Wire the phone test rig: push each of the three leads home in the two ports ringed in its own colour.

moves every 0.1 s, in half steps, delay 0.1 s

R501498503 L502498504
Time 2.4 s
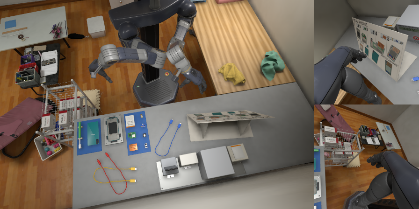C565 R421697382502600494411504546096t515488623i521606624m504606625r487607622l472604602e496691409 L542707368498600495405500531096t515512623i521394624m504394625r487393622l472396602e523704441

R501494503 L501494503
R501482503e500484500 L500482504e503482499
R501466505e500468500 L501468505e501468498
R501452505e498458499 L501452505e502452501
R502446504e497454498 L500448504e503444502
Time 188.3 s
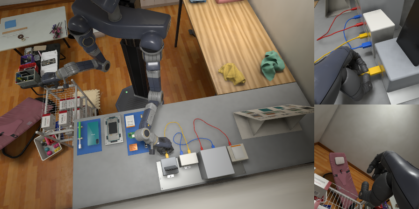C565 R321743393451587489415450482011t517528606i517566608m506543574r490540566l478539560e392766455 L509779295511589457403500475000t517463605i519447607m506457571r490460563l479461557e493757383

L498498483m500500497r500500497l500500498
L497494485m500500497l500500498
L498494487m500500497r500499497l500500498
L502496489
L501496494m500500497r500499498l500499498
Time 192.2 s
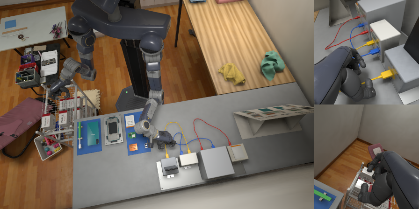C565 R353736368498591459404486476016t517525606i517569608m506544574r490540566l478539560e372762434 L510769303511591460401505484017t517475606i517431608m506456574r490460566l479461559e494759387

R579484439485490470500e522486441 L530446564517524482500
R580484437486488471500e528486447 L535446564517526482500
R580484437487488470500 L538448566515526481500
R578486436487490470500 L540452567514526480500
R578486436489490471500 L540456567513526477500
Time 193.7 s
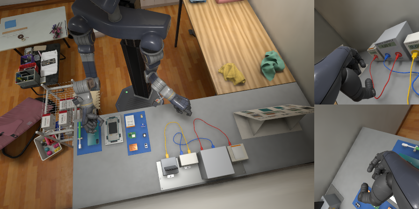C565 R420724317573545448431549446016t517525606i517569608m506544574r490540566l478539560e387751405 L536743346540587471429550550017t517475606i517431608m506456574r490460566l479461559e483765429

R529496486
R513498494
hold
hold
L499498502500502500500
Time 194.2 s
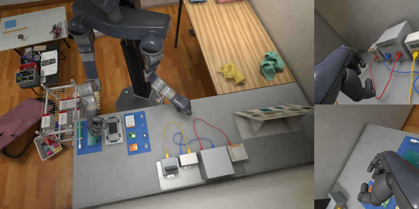C565 R426724314574543448433550445016t517525606i517569608m506544574r490540566l478539560e390749402 L537743346541586471430550550017t517475606i517431608m506456574r490460566l479461559e482764431

R498498503 L499498502
hold
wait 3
R498498503 L498500503
hold
hold
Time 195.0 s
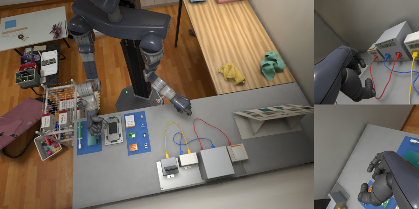C565 R426723314574544448432550445016t517525606i517569608m506544574r490540566l478539560e390749402 L536743346540587470430550551017t517475606i517431608m506456574r490460566l479461559e482764431

hold
B499502504
B498507516
B495514533
R506498501500500500500 B492521549
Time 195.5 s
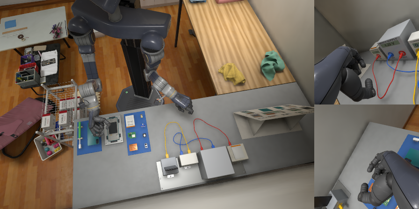C565 R431723314576543451435550443016t517525606i517569608m506544574r490540566l478539560e392749401 L541742349542586472429551548017t517475606i517431608m506456574r490460566l479461559e484764432

B490526560
B489528564
B489527564
B490524558
R494498503 L495496501 B492519547
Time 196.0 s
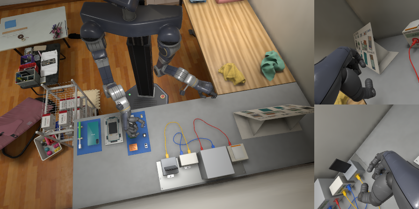C565 R480723316585544469449550430016t517525606i517569608m506544574r490540566l478539560e419749392 L578743376546587482419550531017t517475606i517431608m506456574r490460566l479461559e501764442

B495513532
B498507516
B500505511
B500511521
B499520538
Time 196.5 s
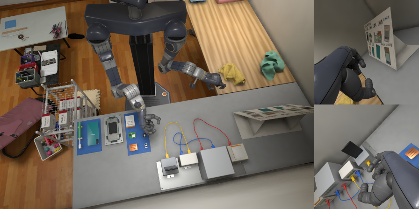C565 R497723320587543477456550425016t517525606i517569608m506544574r490540566l478539560e433749390 L590742388548586486417550523017t517475606i517431608m506456574r490460566l479461559e510764449

B499528553
B498532562
B498533565
B498531561
B499526551
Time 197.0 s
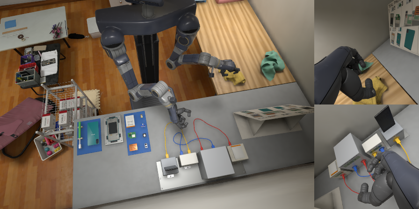C565 R543723332590544497473550418016t517525606i517569608m506544574r490540566l478539560e461749387 L619743419550587497413550505017t517475606i517431608m506456574r490460566l479461559e525764459

B499518537
B499509519
B500505510
B503508517
B506516535
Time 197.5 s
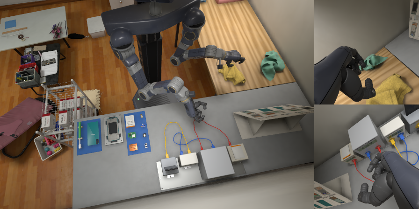C565 R561723341590543506482550415016t517525606i517569608m506544574r490540566l478539560e478749387 L628742435550586502414550496017t517475606i517431608m506456574r490460566l479461559e533764467

B507525551
B508531561
B508533564
B508531562
B507526555
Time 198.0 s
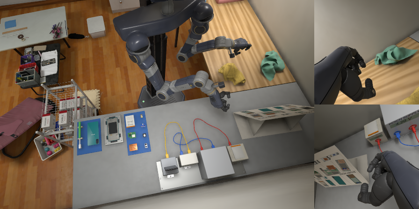C565 R601724361587544525500550413016t517525606i517569608m506544574r490540566l478539560e506749388 L647743466548587512416550478017t517475606i517431608m506456574r490460566l479461559e545764477

B506520543
B504512526
hold
hold
hold
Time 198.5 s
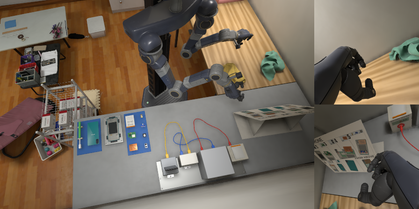C565 R619723374583544534509550414016t517525606i517569608m506544574r490540566l478539560e526749392 L653743484547587517419550469017t517475606i517431608m506456574r490460566l479461559e551764485

hold
hold
hold
hold
hold
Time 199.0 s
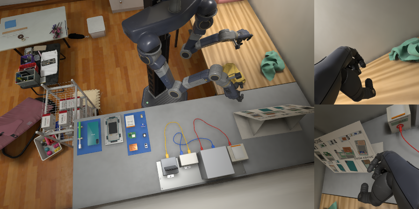C565 R619723374584543534509550414016t517525606i517569608m506544574r490540566l478539560e525749392 L653743484547587518419550469017t517475606i517431608m506456574r490460566l479461559e551764484

R496504491
R498510480
R500520461
R500528444500498500500
R501538429
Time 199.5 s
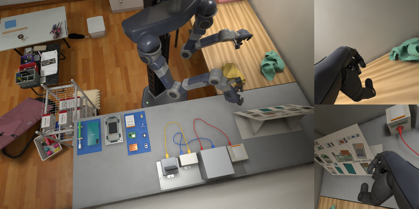C565 R619727367583543534509550414016t517525606i517569608m506544574r490540566l478539560e524750391 L652743484547587518419550469017t517475606i517431608m506456574r490460566l479461559e551764484

R503546419500498500500
R509554420
R514558427
R518556444
R521548459500498500500
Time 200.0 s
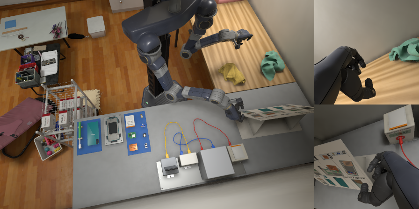C565 R622741347583544536510550414016t517525606i517569608m506544574r490540566l478539560e521750387 L652743483547586518419550469017t517475606i517431608m506456574r490460566l479461559e551764484

R518534476
R511522488
R505510499
R499502502
hold
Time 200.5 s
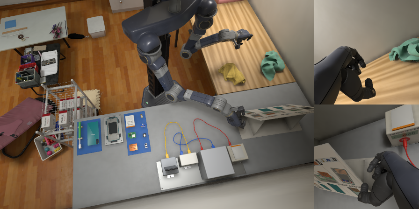C565 R626748342582544537511550414016t517525606i517569608m506544574r490540566l478539560e521749386 L652743484547586518419550469017t517475606i517431608m506456574r490460566l479461559e551764484

hold
R512506507498502499500
R529516514
R537520519
R539520520
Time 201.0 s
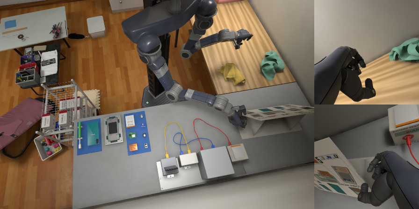C565 R630751344583544536511550414016t517525606i517569608m506544574r490540566l478539560e522748386 L652743483547586518419550469017t517475606i517431608m506456574r490460566l479461559e551764484

R532516516
R521510512
R508504507
hold
R499498502501500498500
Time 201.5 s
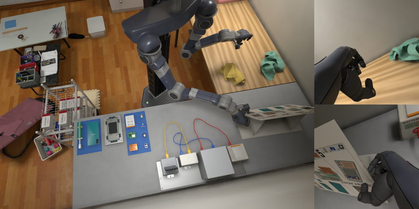C565 R636754347583544535511550414016t517525606i517569608m506544574r490540566l478539560e526747388 L652743483547586518419550469017t517475606i517431608m506456574r490460566l479461559e551764484

hold
hold
Rt500504500i500496500
Rt500505500i500495500
Ri500495500
Ri501495500
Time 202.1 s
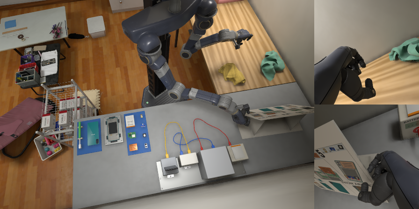C565 R636754347583543536511550414013t517527606i517566608m506544574r490540566l478539560e526747388 L652743484547587518419550469017t517475606i517431608m506456574r490460566l479461559e551764484

Ri501495500
Rt501501500i501495500
Rt500502500i500495500
Rt500504500i500495500
Rt500504500i500495500
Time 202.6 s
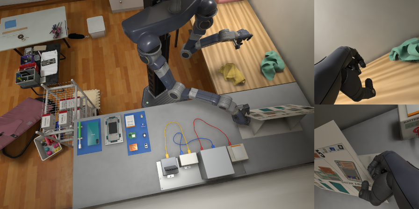C565 R636754347583543536511550414006t518531606i518560608m506543574r490540566l478539560e526747388 L652743484547587518419550469017t517475606i517431608m506456574r490460566l479461559e551764484

Rt500504500i501495500
Rt500503500i501495499
Rt500503500i500495499
Rt500503500
Rt500503500i499500500
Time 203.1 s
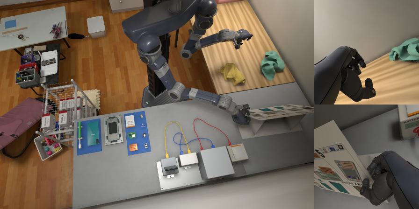C565 R636754347583543536511550414000t517536607i519552608m506543574r490540566l478539560e526747388 L652743484547587518419550469017t517475606i517431608m506456574r490460566l479461559e551764484

Rt500501499i500498499
Rt501504496i501494496m500500498r500500498l501501498
Rt501508494i502490493m500500497r500500497
Rt501509494i502490493m500500497l501501497
Rt501510495i502490494m500500497r500500497
R491498504m500500497r500500497l501500498
R484498507m500500497l500500498
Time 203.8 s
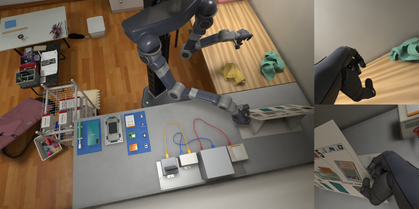C565 R636754347583543536511550414000t518537605i520551607m506543570r490540562l479540556e526747388 L652743483547587518419550469017t517475606i517431608m506456574r490460566l479461559e551764484

R473498510m500500497r500500497l500500498
R462498515
R448498514i502490493m500500497r500501497l500501498
R437498510500500500500
R431498504m500500497r500501498l500501498
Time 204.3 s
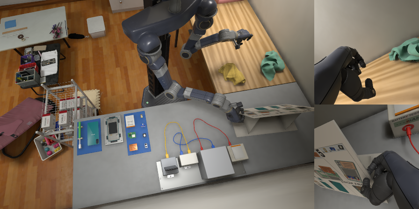C565 R627754350583543535511550414000t518537606i519551608m506544566r490540559l478540553e520752391 L652743484547587518419550469017t517475606i517431608m506456574r490460566l479461559e551764484

R429498499
R428498493
R428498489m500501499r500501499l500501499
R428498489
R426498488
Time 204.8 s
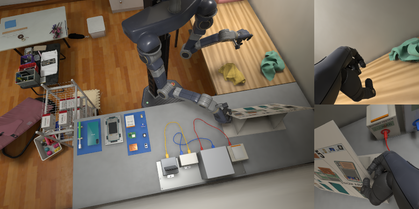C565 R608754348583543535510550414000t518537606i519551608m506544564r490541557l478542552e509759395 L652743483547587518419550469017t517475606i517431608m506456574r490460566l479461559e551764484

R426498488m500501499r500501499
R428498489
R428498489
R428500489
R428498489
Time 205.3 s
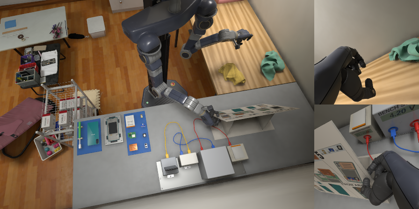C565 R588754345583543535511550414000t518537606i519551608m506545562r490542556l478542551e500762400 L652743483547587518419550469017t517475606i517431608m506456574r490460566l479461559e551764484

R428498489
R428498489
R428500489
R428498489
R432498491
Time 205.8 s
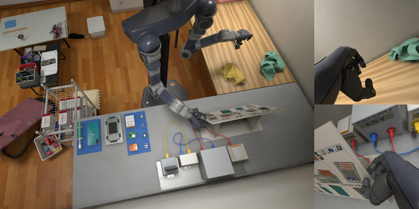C565 R569754342583543535511550414000t517537606i519551608m506545562r490542556l478542551e494764404 L652743483547586518419550469017t517475606i517431608m506456574r490460566l479461559e552764484

R442498492
R456500493
R468498495
R479498497
hold
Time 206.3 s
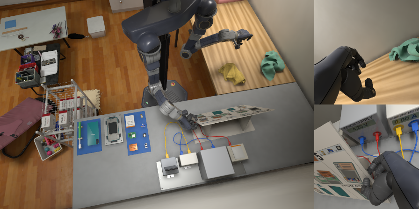C565 R556754339583543535511550414000t517537606i519551608m506545562r490542556l478542551e491765406 L652743483547586518419550469017t517475606i517431608m506456574r490460566l479461559e552764484

hold
R499498502
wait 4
R501498503
hold
hold
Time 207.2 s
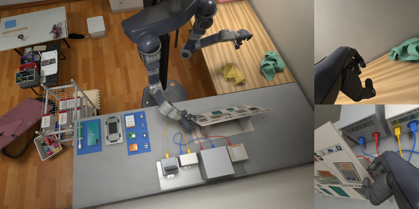C565 R556754339583543535511550414000t517537606i519551608m506545562r490542556l478542551e491765406 L652743483547586518419550469017t517475606i517431608m506456574r490460566l479461559e552764484

hold
R497498501t501505498i501494497
R496496500t501500500i500499500
Rt500498500i500501500
Rt500497500i500503500
R493496500t500496500i500504500
R489494498t500492501i499511499m500499503r500499502l500499501
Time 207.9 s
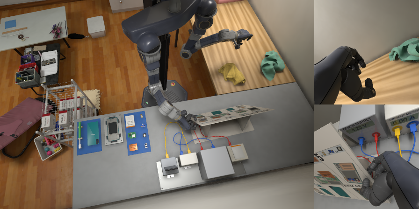C565 R555754339583543535511550414000t518535606i519553608m506545562r490542556l478542551e491765405 L652743483547586518419550469017t517475606i517431608m506456574r490460566l479461559e552764484

R482490495t499486500i498518499m500499506r500497503l501497503
R474486492t498488500i497518499r500498506l500499503
R465480493t499491501i498512500m500500506r500499504l501499505
R460474498t500496500m500500506r500500503l501499504
R462470515t500498500r500500502l501499504
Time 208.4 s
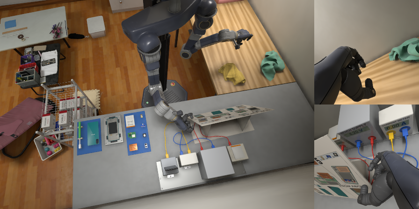C565 R548750337583543535511550414023t516520607i516574607m506544570r490540561l478540556e492764403 L652743483547586518419550469017t517475606i517431608m506456574r490460566l479461559e552764484

R464466535m500499503r500500502
R469462558r500500502l500500502
R477460577m500500501r500500502
R485462586r500500502
R490466589
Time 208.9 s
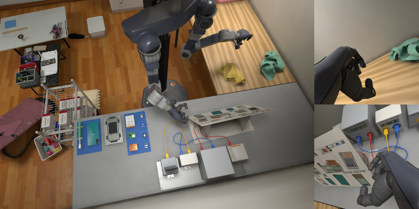C565 R540741351583543535510550414024t516519606i516575608m506543574r490540564l479539559e490765406 L652743483547586518419550469017t517475606i517431608m506456574r490460566l479461559e552764484

R493470581r500500501
R496476567
R498484547
R497488529
R498494515
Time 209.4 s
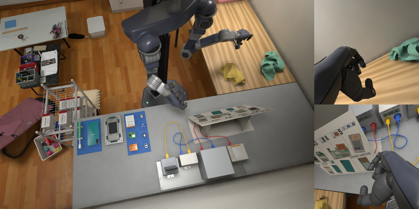C565 R539734368583543535510550414025t516519606i516575608m506544574r490540566l479539559e488766413 L652743483547586518419550469017t517475606i517431608m506456574r490460566l479461559e552764484

hold
hold
hold
hold
hold
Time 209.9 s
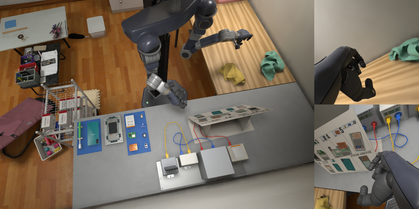C565 R539734369583543535511550414025t516519606i516575608m506544574r490540566l479539559e488766413 L652743483547586518419550469017t517475606i517431608m506456574r490460566l479461559e552764484

hold
hold
hold
hold
hold
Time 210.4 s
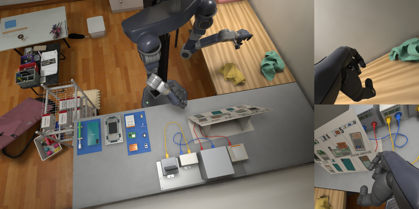C565 R539734369583543535511550414025t516519606i516575608m506544574r490540566l479539559e488766413 L652743483547586518419550469017t517475606i517431608m506456574r490460566l479461559e552764484

done
